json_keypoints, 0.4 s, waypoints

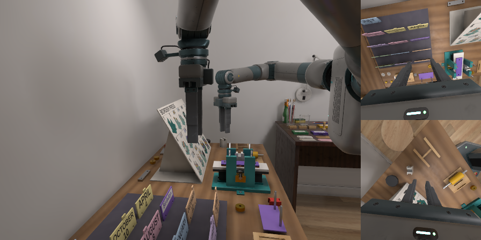R 524 -323 107, 0 1 -100, -75 66 1, 31. L 469 269 228, 0 0 -100, 18 -98 0, 65. Camera 281 793 363, 39 -90 -17, -92 -39 -3
{"right": {"points": [524.4, -323.3, 227.2, 543.1, -339.5, 107.0, 504.7, -305.9, 107.4]}, "left": {"points": [468.8, 269.1, 348.1, 477.2, 227.2, 228.1, 461.5, 310.8, 228.0]}}

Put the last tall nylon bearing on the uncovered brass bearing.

{"right": {"points": [544.3, -377.1, 204.7, 565.4, -391.5, 84.7, 523.4, -362.4, 84.7]}, "left": {"points": [469.1, 269.0, 348.1, 477.5, 227.0, 228.2, 461.8, 310.6, 228.0]}}
